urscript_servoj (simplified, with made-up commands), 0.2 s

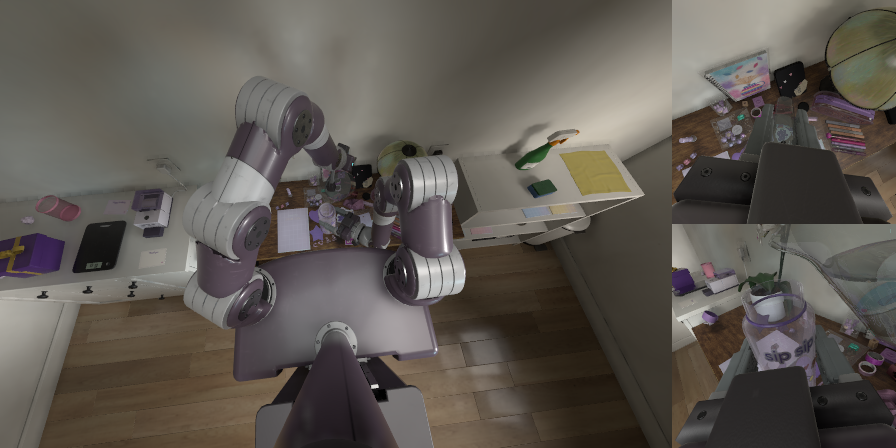R joints -1 60 84 53 -49 -92 -14, 359 -13 935, 61 77 -15, 79 -62 3, 65. L joints -33 39 17 101 3 -15 -3, 502 -98 1077, 52 -33 -79, -54 -84 -1, 26. Torso joints 884. Camera 1 -7 1734, 37 -4 -93, -11 -99 0
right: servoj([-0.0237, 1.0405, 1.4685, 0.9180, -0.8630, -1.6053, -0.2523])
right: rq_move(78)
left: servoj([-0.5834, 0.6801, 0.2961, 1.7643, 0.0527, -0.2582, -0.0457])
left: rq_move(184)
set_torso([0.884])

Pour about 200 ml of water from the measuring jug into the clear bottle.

right: rq_move(102)
left: servoj([-0.5826, 0.6213, 0.3451, 1.8441, 0.0269, -0.4109, -0.0217])
left: rq_move(210)
